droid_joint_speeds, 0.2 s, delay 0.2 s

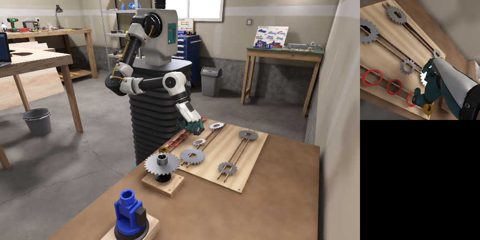R joints 0 44 111 36 -78 13, 415 -420 855, -18 -7 -98, 98 0 -18, 30, tips 16 16 107, 16 78 108, 6 43 75, -10 40 66, -21 39 59. Torso joints 359. Base. Camera 786 -1106 1300, -46 77 -44, 86 51 0

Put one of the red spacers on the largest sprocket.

[-0.34, -0.71, 0.38, -0.96, 0.02, 0.37, 0.69, 0.000, 0.000, 0.000, 0.000, 0.000, 0.000, 0.000, 0.000, 0.000, 0.000, 0.000, 0.000, 0.000, 0.000, 0.000, 0.000, 0.000, 0.000, 0.00]
